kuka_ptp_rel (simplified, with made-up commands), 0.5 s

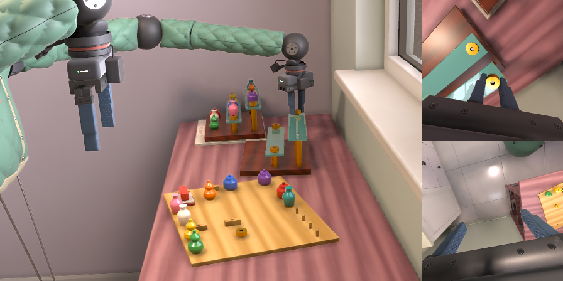R joints 145 87 -121 123 -75 108 -143, 524 -525 1180, 0 0 -100, 0 100 0, 110. L joints 86 53 -92 70 89 -83 -39, 916 541 891, 0 0 -100, 83 56 0, 25. Torso joints 642. Base. Camera 755 -1461 1463, -6 95 -31, 100 4 -7

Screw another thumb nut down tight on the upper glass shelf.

R: PTP_REL {A1 0.39, A2 -0.40, A3 0.36, A4 -0.39, A5 0.62, A6 0.52, A7 0.07}
L: PTP_REL {A1 1.08, A2 0.04, A3 -0.91, A4 0.09, A5 0.60, A6 -0.22, A7 -58.49}
L: GRIP(7.9)
SET_torso({t1 -8.2})
